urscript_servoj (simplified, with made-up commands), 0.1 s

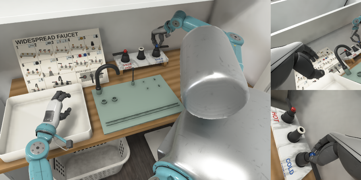R joints 90 83 -67 94 72 -65 17, 540 -536 140, 5 -12 -99, 99 -11 6, 10, tips 15 33 124, 21 59 125, 4 58 126. L joints 48 42 -34 98 126 -29 -57, 588 109 148, 35 -78 -52, -37 39 -84, 40, tips 15 -19 124, 21 -75 125, 4 -74 125. Torso joints 232. Base. Camera 81 375 709, 40 -60 -69, -82 -57 2
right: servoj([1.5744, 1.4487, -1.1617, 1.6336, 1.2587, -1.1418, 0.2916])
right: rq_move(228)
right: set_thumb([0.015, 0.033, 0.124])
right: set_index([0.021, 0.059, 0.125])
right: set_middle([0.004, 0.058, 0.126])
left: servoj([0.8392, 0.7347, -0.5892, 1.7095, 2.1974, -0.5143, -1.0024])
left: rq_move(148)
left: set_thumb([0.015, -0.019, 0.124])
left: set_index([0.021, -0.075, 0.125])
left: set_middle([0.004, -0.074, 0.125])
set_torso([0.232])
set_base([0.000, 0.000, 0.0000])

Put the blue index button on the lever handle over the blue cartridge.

right: rq_move(255)
right: set_thumb([0.014, 0.037, 0.124])
right: set_index([0.021, 0.056, 0.125])
right: set_middle([0.004, 0.056, 0.125])
left: set_thumb([0.014, -0.019, 0.124])
left: set_middle([0.004, -0.075, 0.125])
set_base([0.000, 0.000, -0.0005])
